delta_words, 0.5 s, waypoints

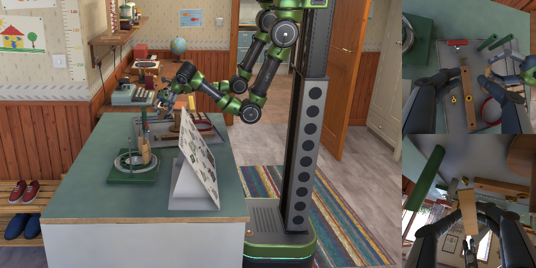R -193 670 1828, -4 55 -84, 92 34 18, 20, tips 0 -19 144, 12 18 147, -12 19 146. L -154 579 1730, -42 89 17, -1 -19 98, 29, tips 0 24 146, 12 -23 147, -12 -23 147. Base. Camera 790, 1 39 92, 100 -2 0

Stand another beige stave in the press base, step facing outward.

R up 11 near 63 tipnear 18 ccw 2 tipleft 2 close 15t500526488i500477490m500478491 L left 7 down 17 away 4 tipaway 0 open 1t500500500i500499500m500500500
